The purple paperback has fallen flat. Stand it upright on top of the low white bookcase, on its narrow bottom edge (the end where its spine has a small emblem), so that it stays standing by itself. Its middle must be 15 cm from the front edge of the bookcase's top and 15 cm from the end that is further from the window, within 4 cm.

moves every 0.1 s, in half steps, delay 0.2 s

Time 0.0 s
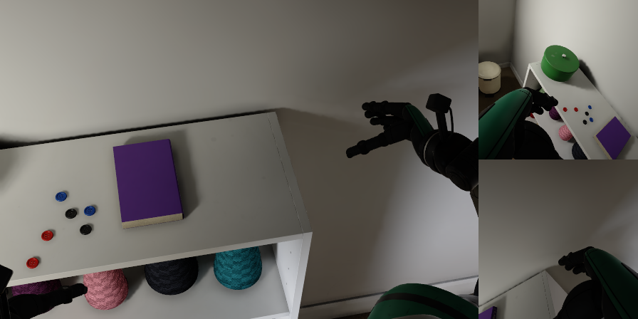C552 R555727446417550523535514593096t515488623i521606624m504606625r487607622l472604602e619777394 L440703356533557575594472481096t515512623i521394624m504394625r487393622l472396602e441730256

hold
Rt500499499i500502499
Rt500492497i500509496m500505498r500503499
Rt498485492i500517490m500513493r500510495l499505497
Rt499480487i500522484m500520486r500516490l499511492
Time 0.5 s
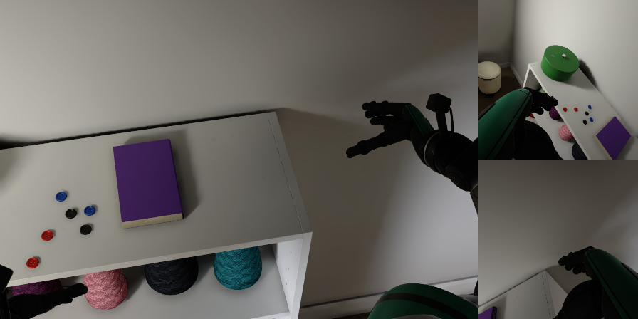C552 R555727446417550523535514593096t515488623i521606624m504606625r487607622l472604602e619777394 L440703356533557575594472481096t515512623i521394624m504394625r487393622l472396602e441730256

Rt501483486i500518486m500515488r500517488l498518484
Rt500490491i500511490m500510491r500511491l499514487
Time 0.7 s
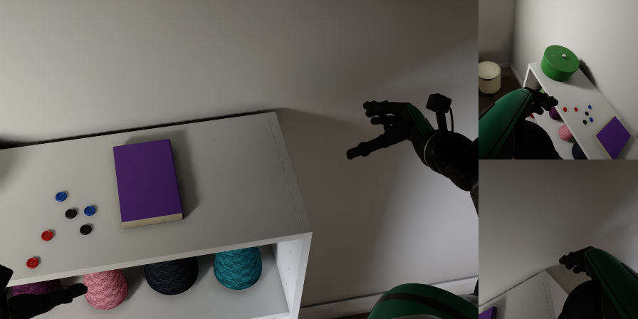C552 R555727446417550523535514593096t515481620i521611622m504611623r487610620l472605602e619777394 L440703356533557575594472481096t515512623i521394624m504394625r487393622l472396602e441730256

Rt501495495i500505495m500506495r500507493
Rr500506495l499504495
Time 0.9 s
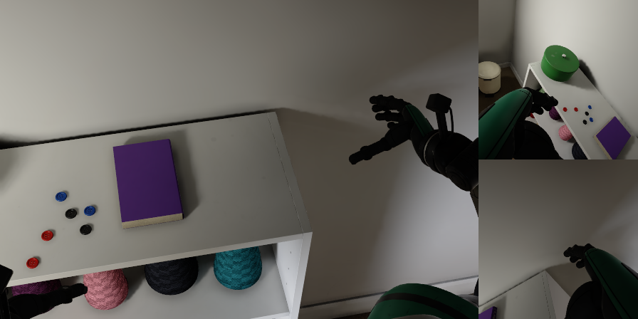C552 R555727446417550523535514593096t515466609i521627610m504625612r487624611l470618592e619777394 L440703356533557575594472481096t515512623i521394624m504394625r487393622l472396602e441730256

Rt501500499i500498501m500501500r500502498l500501499
R495502505500494498500t500505504i500493505m500495504r500496504l501496504
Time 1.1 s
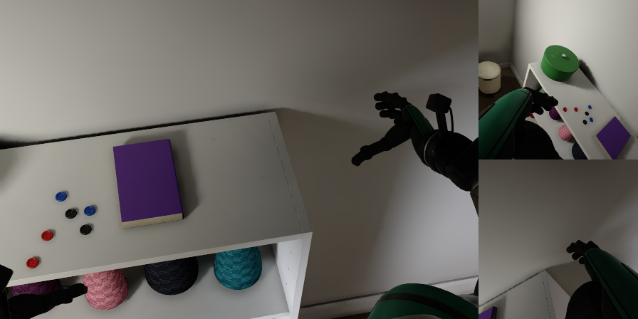C552 R555727446417550523535514593096t514464607i521630608m504628610r487626608l470622587e619777394 L440703356533557575594472481096t515512623i521394624m504394625r487393622l472396602e441730256

R485508513503486497500
R474514523505478497500t500504504i500494505m500495505r500495504
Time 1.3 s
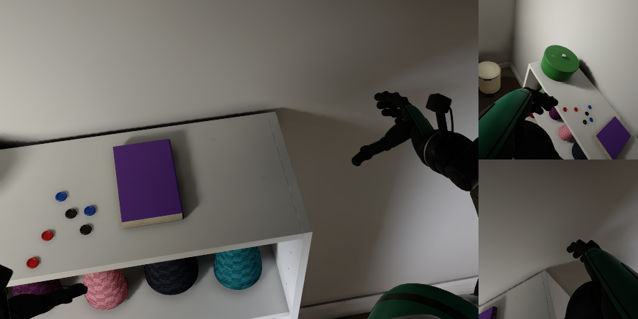C552 R555727446417550523534514593096t515464607i521629608m504629609r487629606l470623587e619777394 L440703356533557575594472481096t515512623i521394624m504394625r487393622l472396602e441730256

R464518531507470495500t500503503m500497503r500497502
R460520534510464494500t500503503
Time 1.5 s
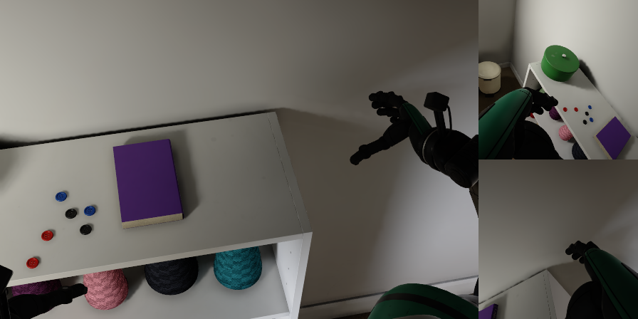C552 R554728447416551520530513594096t515467609i521625611m504626612r487626609l471620590e619777394 L440703356533557575594472481096t515512623i521394624m504394625r487393622l472396602e441730256

R458520532509464496500r500499501
R457520529509464498500t500503501i500496502m500497501
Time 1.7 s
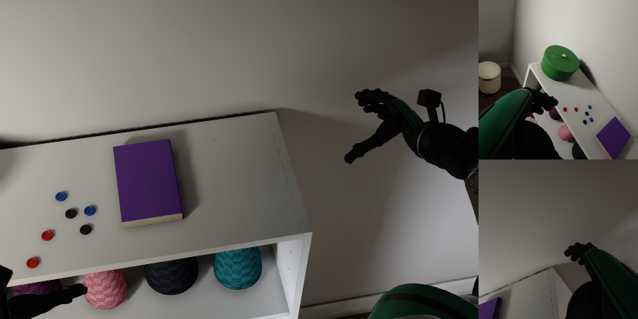C552 R550730450415552512520510597096t515469611i521622613m504624615r487624611l471619590e619777394 L440703356533557575594472481096t515512623i521394624m504394625r487393622l472396602e441730256

R453520526511464498500t500501500i500499500m500499500
R452518524513464499500
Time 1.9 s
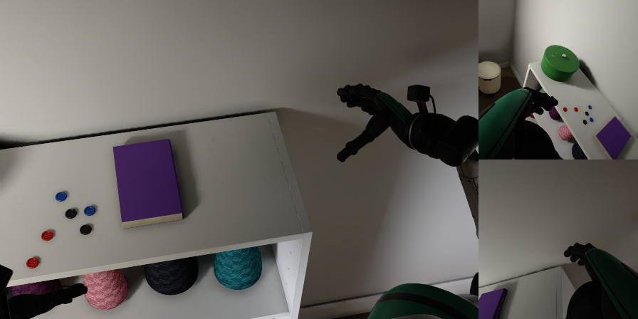C552 R546732453415553502507507600096t515471613i521622614m504623615r487623611l471619590e618777395 L440703356533557575594472481096t515512623i521394624m504394625r487393622l472396602e441730256

R452518520512464501500i500502499
R451518518514464503500
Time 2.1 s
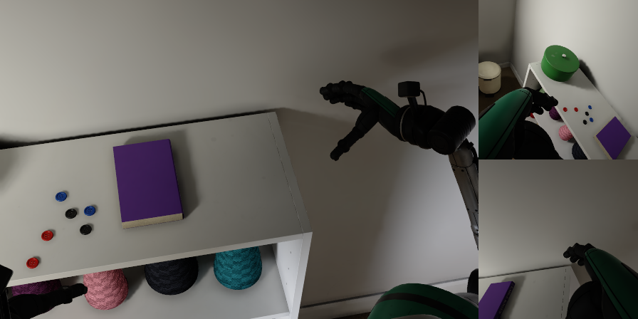C552 R540735456417554490490502599096t515472613i521620615m504621616r487623612l471619590e617776398 L440703356533557575594472481096t515512623i521394624m504394625r487393622l472396602e441730256

R449518515514466503500
R450516513516466503500
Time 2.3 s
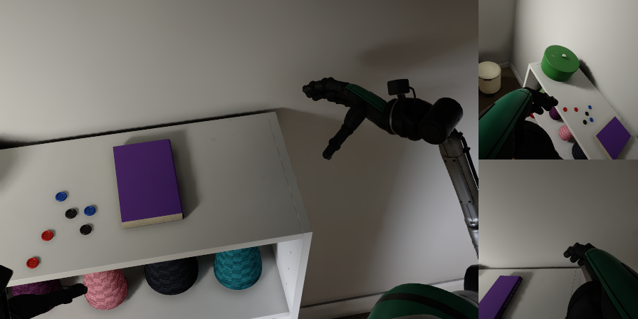C552 R536736458418555483480499598096t515472614i521621614m504622615r487623612l471619590e616776399 L440703356533557575594472481096t515512623i521394624m504394625r487393622l472396602e441730256

R448516511518466504500e488484524
R447516509520468504500
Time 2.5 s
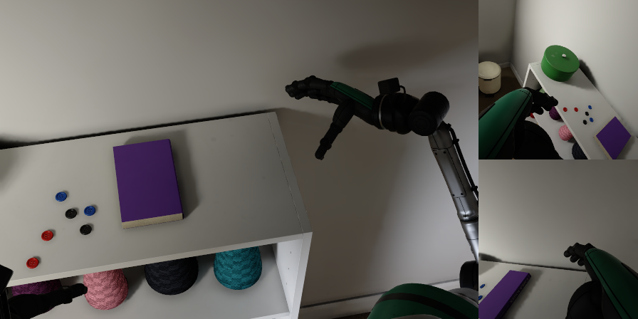C552 R530738459420555476467494594096t515472614i521622614m504622615r487623612l471619590e614775401 L440703356533557575594472481096t515512623i521394624m504394625r487393622l472396602e441730256

R445516506520470502500
R446514504522470503500
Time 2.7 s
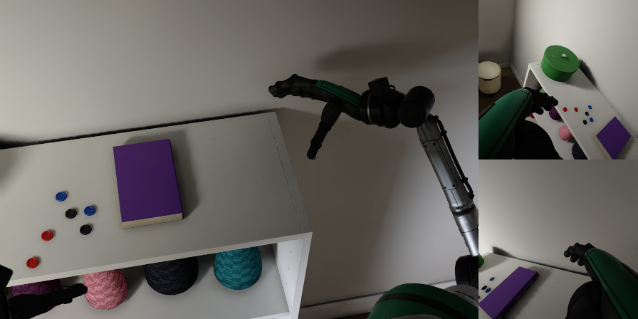C552 R525740460423556469455488589096t515472614i521622614m504622615r487623612l471619590e613773404 L440703356533557575594472481096t515512623i521394624m504394625r487393622l472396602e441730256

R446514502524472503500
R447514500526472504500
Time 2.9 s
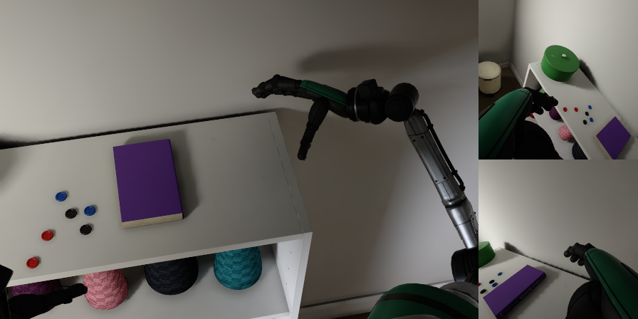C552 R518743461427558463443479580096t515472613i521622614m504622615r487623612l471619590e610770408 L440703356533557575594472481096t515512623i521394624m504394625r487393622l472396602e441730256

R447512498528474502500
R448512497528476502500
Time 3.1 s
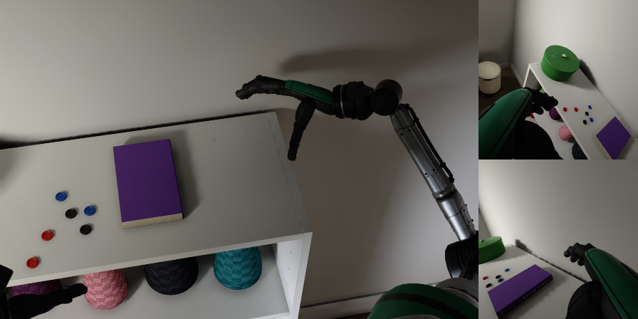C552 R514744461430560461437474573096t515472613i521622614m504622615r487623612l471619590e609770410 L440703356533557575594472481096t515512623i521394624m504394625r487393622l472396602e441730256

R448512497529478500500
R450510495531478499500
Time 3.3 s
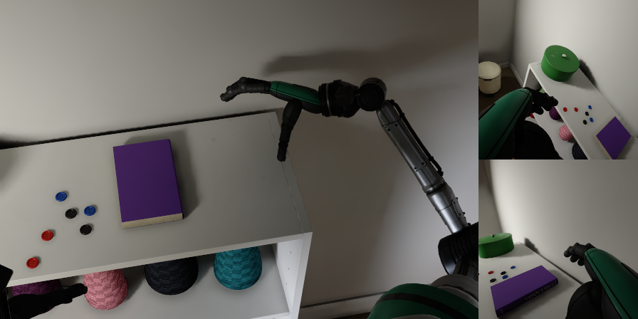C552 R507746461434564461429464561096t515472613i521622614m504622615r487623612l471619590e604767414 L440703356533557575594472481096t515512623i521394624m504394625r487393622l472396602e441730256

R452510495531480497500
R452510495532482495500
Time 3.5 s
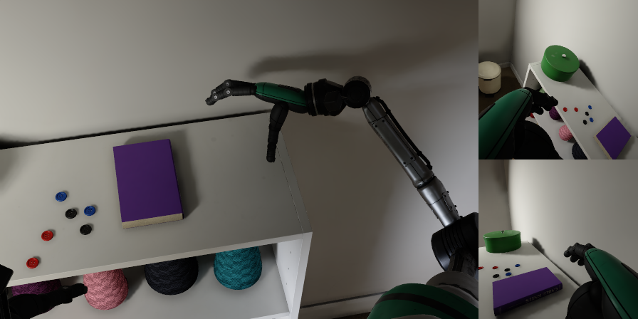C552 R503747461437567462425460553096t515472613i521622614m504622615r487623612l471619590e603766415 L440703356533557575594472481096t515512623i521394624m504394625r487393622l472396602e441730256

R454510496534482495500
R456510494534484493500
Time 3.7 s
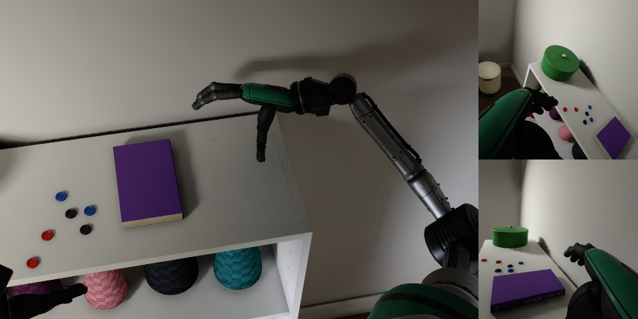C552 R496749460442574466420455539096t515472613i521622614m504622615r487623612l471619590e598762419 L440703356533557575594472481096t515512623i521394624m504394625r487393622l472396602e441730256

R456510494532486493500
R458508495533486491500
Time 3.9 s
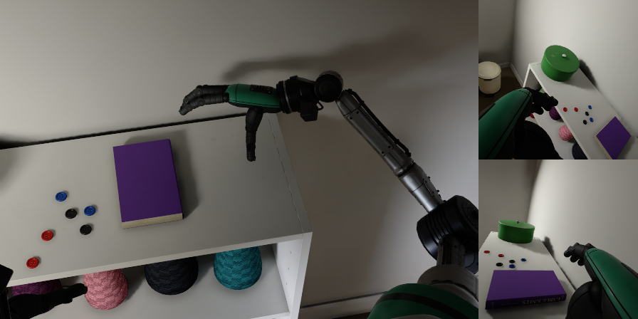C552 R493750460445578470417453531096t515472613i521622614m504622615r487623612l471619590e596761420 L440703356533557575594472481096t515512623i521394624m504394625r487393622l472396602e441730256

R460508495533486489500
R460508497534488487500
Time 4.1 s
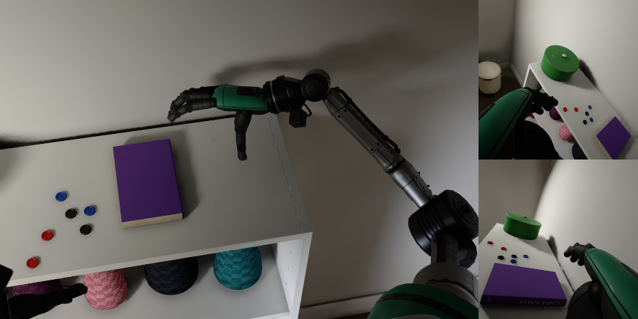C552 R487752460450584478414452517096t515472613i521622614m504622615r487623612l471619590e590759423 L440703356533557575594472481096t515512623i521394624m504394625r487393622l472396602e441730256

R462508496534488487500
R462508496534488487500
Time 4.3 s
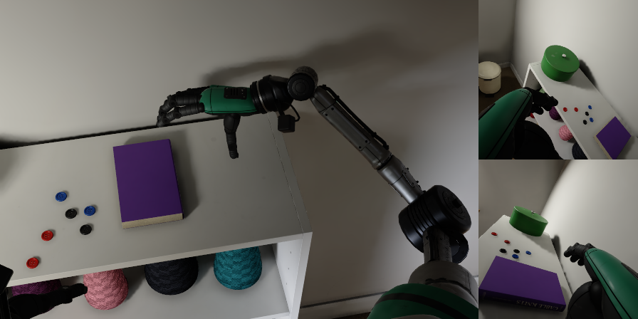C552 R483753460455588487411455507096t515472613i521622614m504622615r487623612l471619590e586758424 L440703356533557575594472481096t515512623i521394624m504394625r487393622l472396602e441730256

R464510496534490485500
R464510496532490485500
